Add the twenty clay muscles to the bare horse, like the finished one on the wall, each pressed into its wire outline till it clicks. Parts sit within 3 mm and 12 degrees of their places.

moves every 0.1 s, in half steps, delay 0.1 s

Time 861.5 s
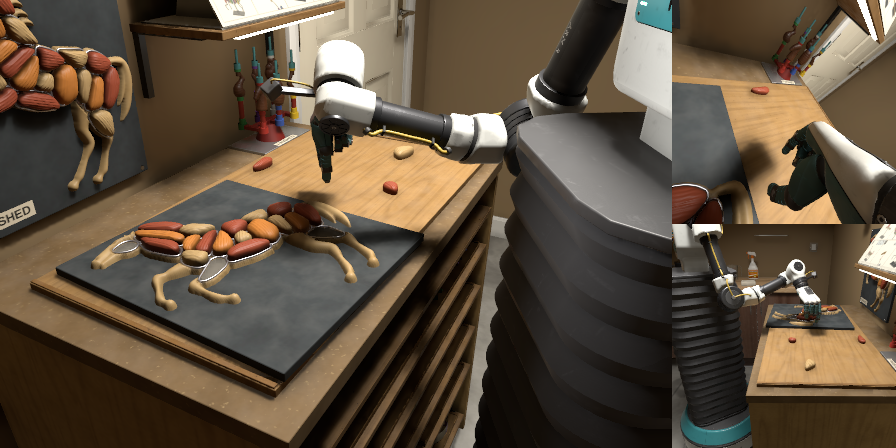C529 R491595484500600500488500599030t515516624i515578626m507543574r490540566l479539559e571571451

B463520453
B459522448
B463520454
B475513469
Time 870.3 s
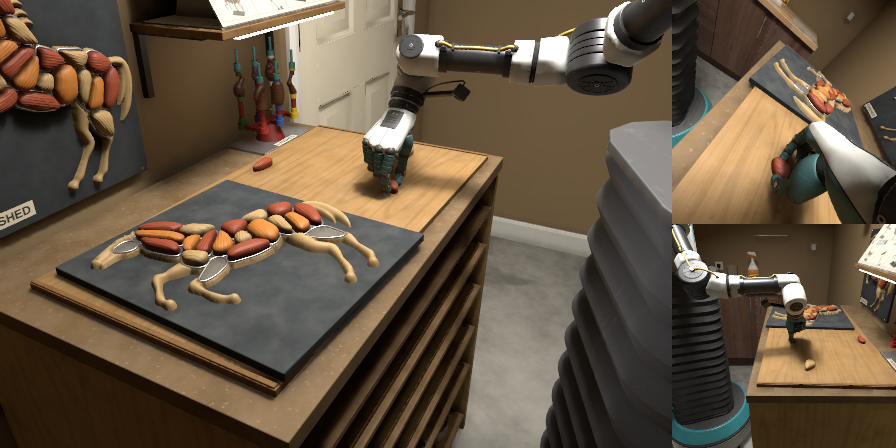C529 R522608494500600500440500420012t515527624i515564625m507543571r490540563l479539557e601546475

R500448496m500500497l500500498
R500442496m500500497r500500497l500500498
R501446498
R501458498m500500497r500500497l500501498
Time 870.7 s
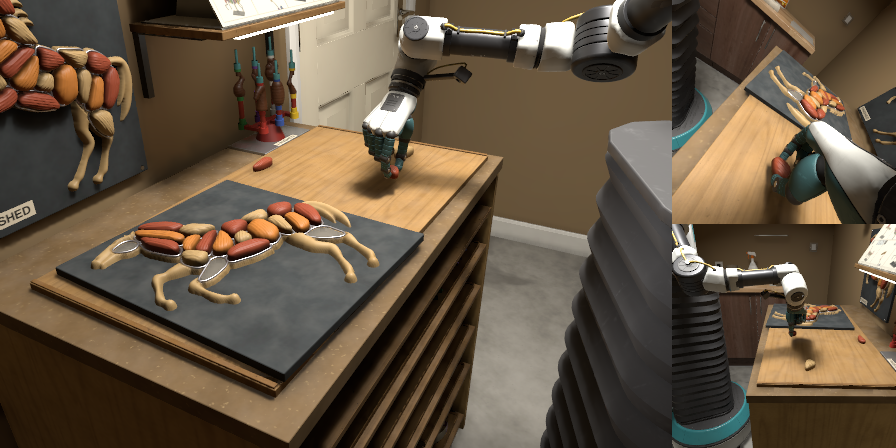C529 R522599494500600500440500420012t515527624i515564625m507543567r491540560l479540554e603542478

R501470498
R501480498m500500497r499501498l500501498
hold
hold
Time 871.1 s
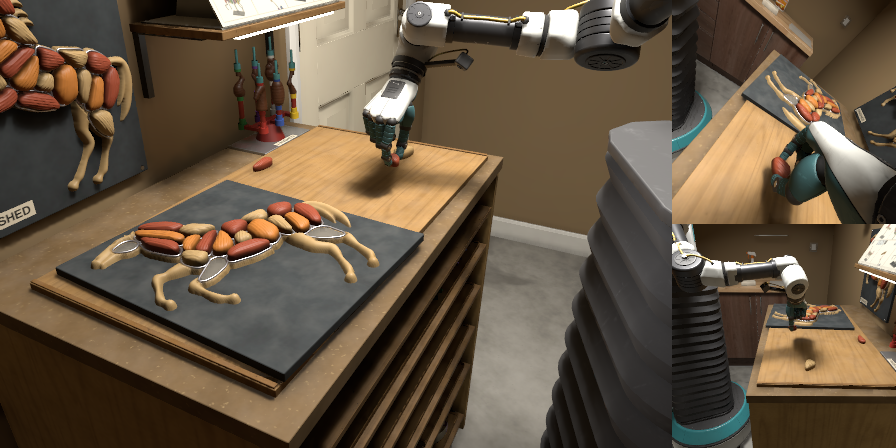C529 R522594494500600500440500420012t515527624i515564625m507543564r490541557l479541552e605538481

Rm500501499r500501499
hold
B500500501
B502497509
Rt500508499m500501500r500502499 B507491525
B513484543
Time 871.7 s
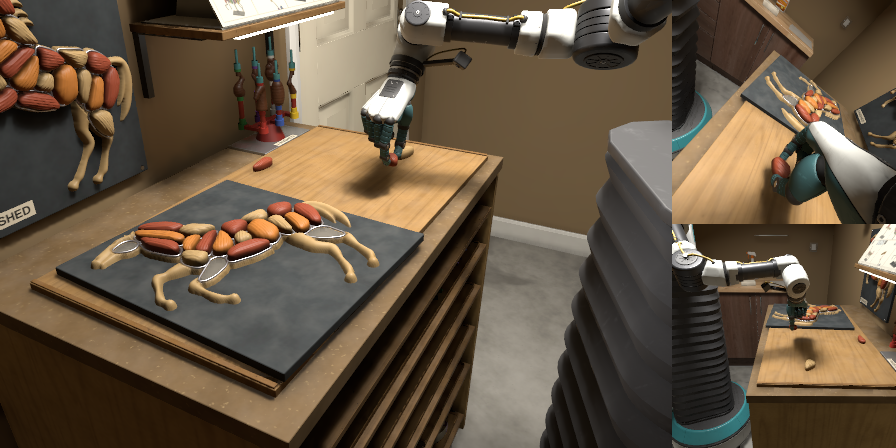C529 R520594493500600500441500419012t515527624i515564625m507544563r490542556l478541551e604538481

B518478558
B520475567
B521474570
B521476568
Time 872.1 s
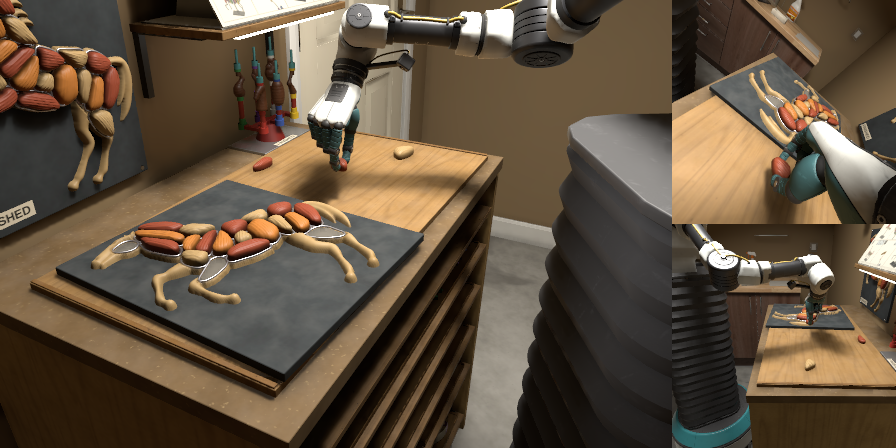C529 R494595489500600499456500410013t515527624i515564625m507545563r490543556l478541551e581538488

R503494493502498501500 B518479559
B514484546
B508490529
hold
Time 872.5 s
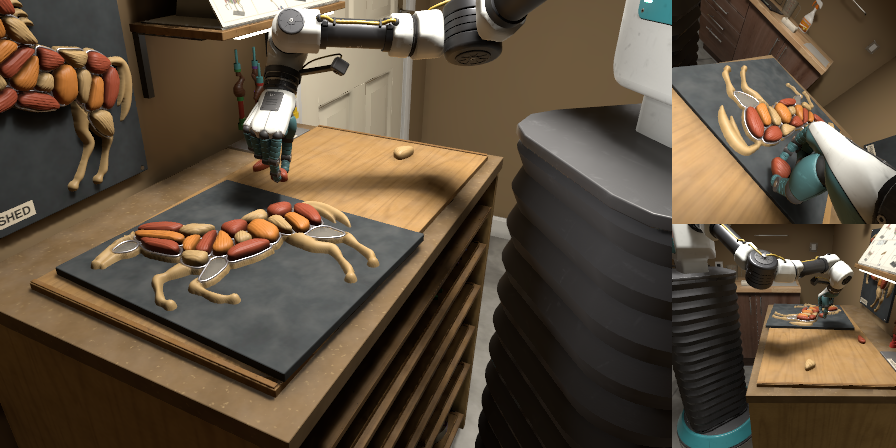C529 R469595479500600500471500404013t515527624i515564625m507545563r490543556l478541551e555538493

hold
hold
hold
hold
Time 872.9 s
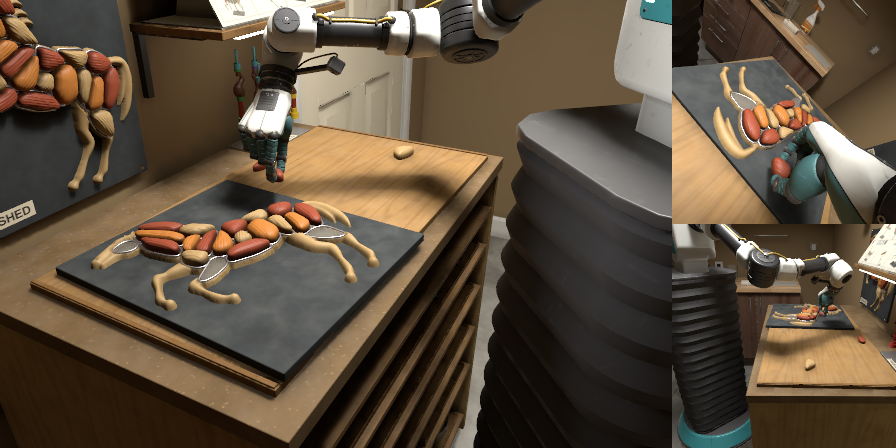C529 R470594477500600500472500404013t515527624i515564625m507545563r490543556l478541551e552537493

hold
hold
R501496496
hold
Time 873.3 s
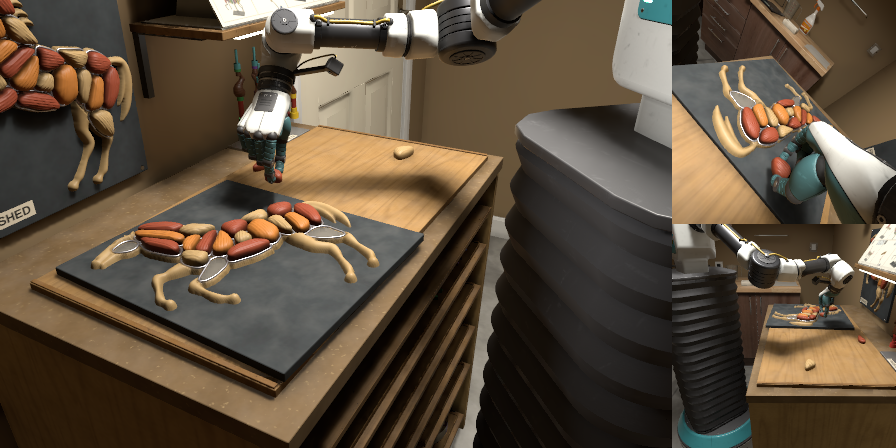C529 R469595478500600500472500404013t515527624i515564625m507545563r490543556l478541551e551538493

hold
hold
R489496489500510500500
R474494477500522500500
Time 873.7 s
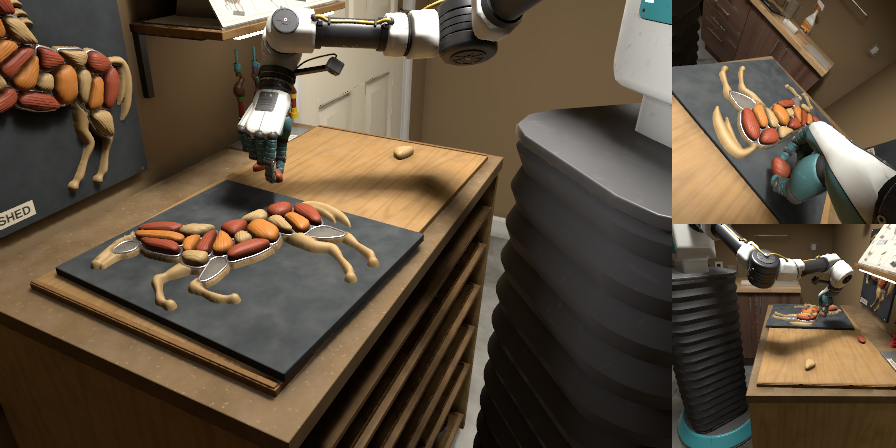C529 R469594478500600500472500404013t515527624i515564625m507545563r490543556l478541551e551538493

R452492458500538500500
R435490445500552500500
R421488433500564500500t502509498
R415488431502570501500
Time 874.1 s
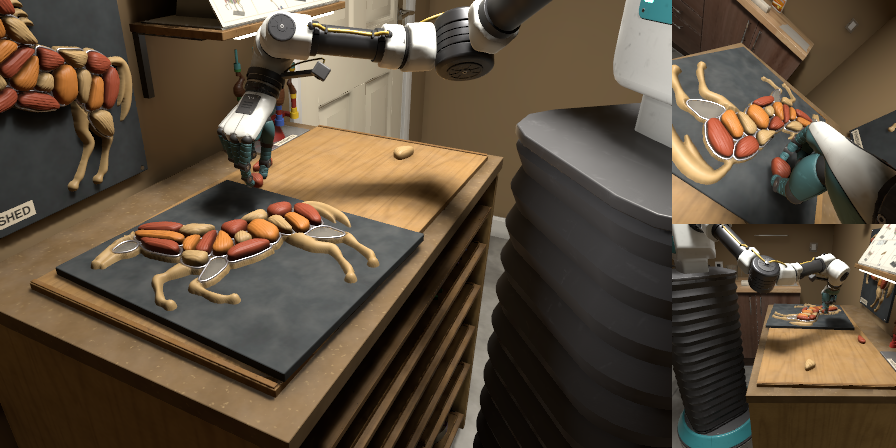C529 R459593470500600500447500415013t515527624i515564625m507545563r490543556l478541551e549543489

R412492429502572501500
R412494429501572503500
R412496429501572503500
R412498427502574501500
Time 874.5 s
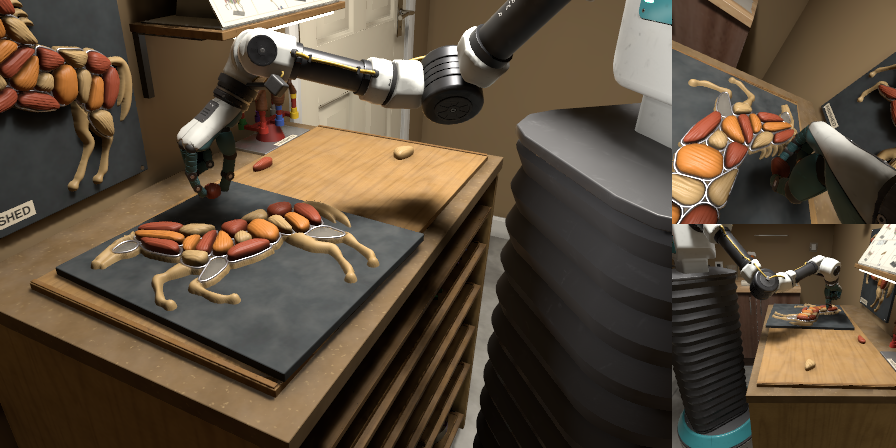C529 R443593457500600500415500448013t516527624i515564625m507545563r490543556l478541551e542555471

R412500427500574500500
R413502430502572501500
R422504436502566501500
R432504442502558501500
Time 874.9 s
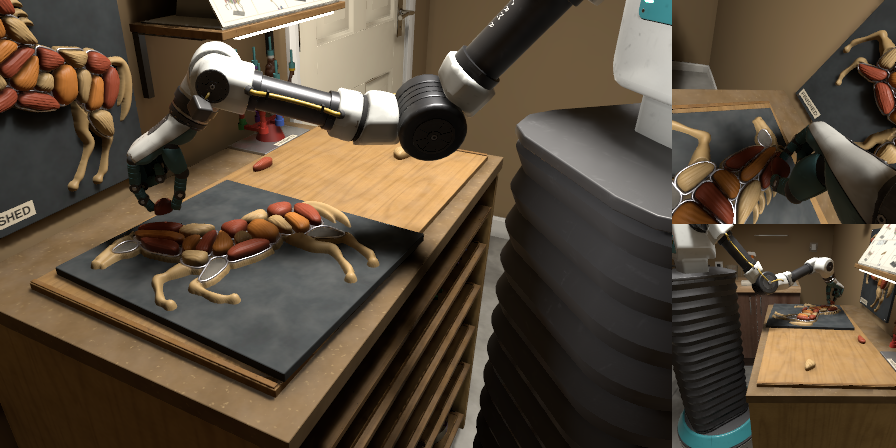C529 R426593444501600499400501493013t516527624i515564625m507545563r490543556l478541551e529560445

R447504454502546501500
R458506464502536501500
R473508477502524501500
R485508483502514501500
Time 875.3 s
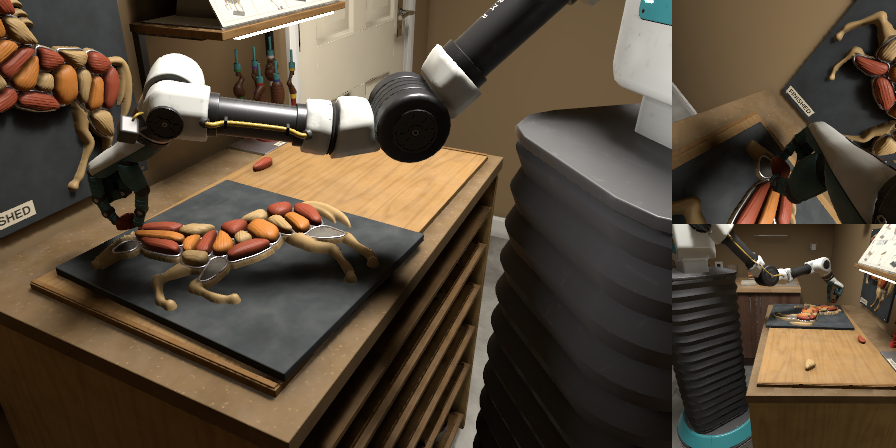C529 R416595436501600499402501521013t516527624i515564625m507545563r490543556l478541551e520554428

R495506492502506501500
R501504496t500509498
hold
hold
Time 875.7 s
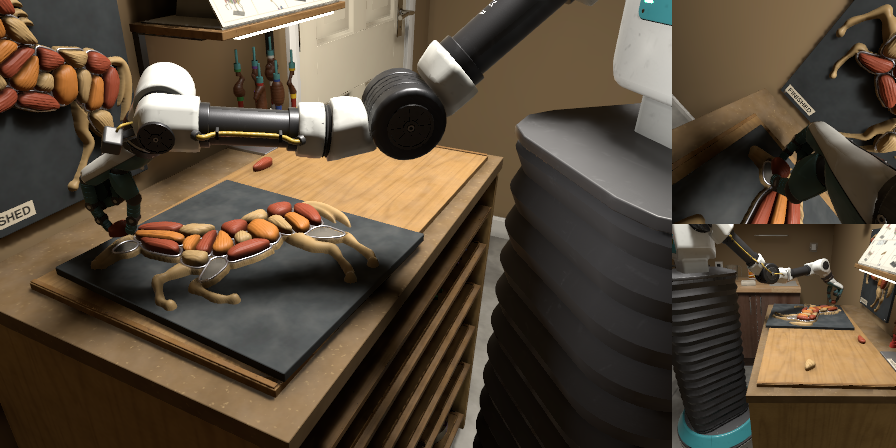C529 R414597434500600500403500526013t515527624i515564625m507545563r490543556l478541551e518552425

hold
R504506500
R504514501
R504522501
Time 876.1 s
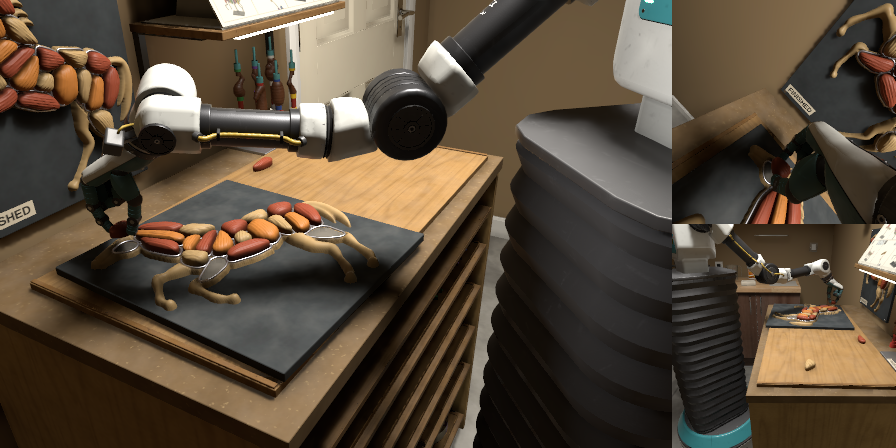C529 R414598434500600500403500526012t515527624i515564625m507545563r490543556l478541551e518552425

R504522501
R504518500
R503512497
hold
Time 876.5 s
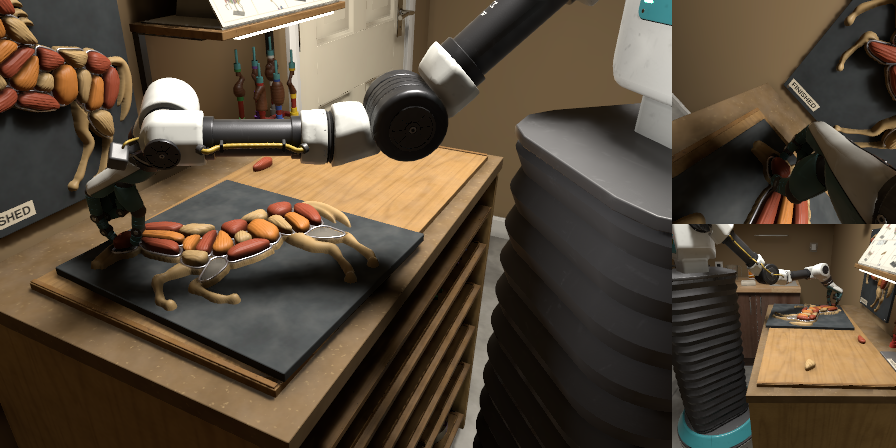C529 R415602435500600500403500526012t515527624i515564625m507545563r490543556l478541551e518553425

hold
hold
hold
Rt500505499i500496499
Rt500501500i500500501
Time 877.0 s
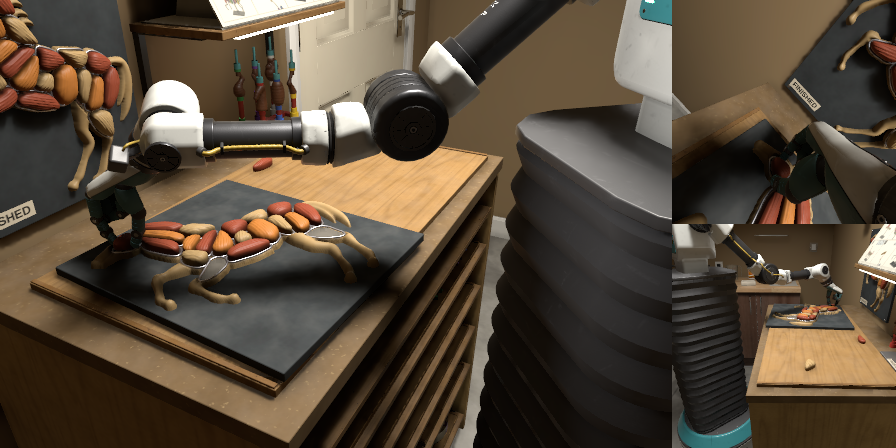C529 R415602435500600500403500525012t515527624i515564625m507545563r490543556l478541551e518553425

Rt500498500i500502500
Rt500496500i500505500
R503500499
hold
